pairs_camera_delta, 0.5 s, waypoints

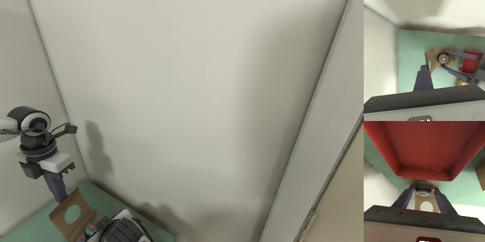R -267 344 536, -58 40 71, -61 37 -71, 69. L -360 227 518, -5 88 48, 96 18 -23, 0. Base. Camera 573, 0 -89 -46

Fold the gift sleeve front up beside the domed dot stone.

R: position x=+2 y=+6 z=+3 rotation rx=-0.7 ry=+0.5 rz=-0.7 | L: position x=+7 y=-1 z=-2 rotation rx=+0.0 ry=-0.2 rz=+0.2 grip=+36
